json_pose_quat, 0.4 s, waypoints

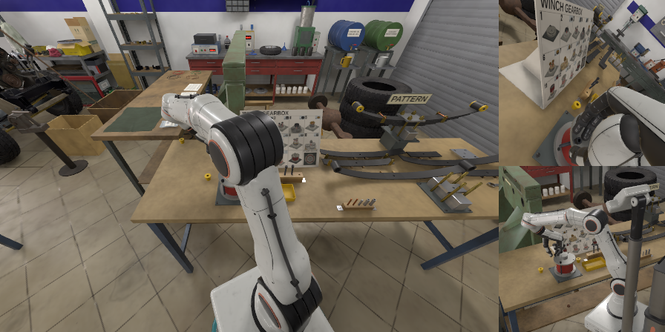R 577 -11 137, -7 4 -100, -33 -94 -1, 20, tips 22 46 177, 34 88 179, 9 87 178, -14 57 94, -30 55 85. Base. Camera 17 122 650, 66 -31 -69, -42 -91 0
{"arm": {"position": [0.577, -0.011, 0.137], "rotation": [0.014, -0.985, 0.167, 0.038], "gripper": 0.020, "thumb": [0.022, 0.046, 0.177], "index": [0.034, 0.088, 0.179], "middle": [0.009, 0.087, 0.178], "ring": [-0.014, 0.057, 0.094], "little": [-0.030, 0.055, 0.085]}, "base": [0.000, 0.000, 0.000]}

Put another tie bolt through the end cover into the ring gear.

{"arm": {"position": [0.571, -0.012, 0.142], "rotation": [-0.027, -0.985, 0.168, 0.021], "gripper": 0.019, "thumb": [0.021, 0.046, 0.176], "index": [0.034, 0.087, 0.178], "middle": [0.009, 0.087, 0.177], "little": [-0.030, 0.055, 0.084]}}
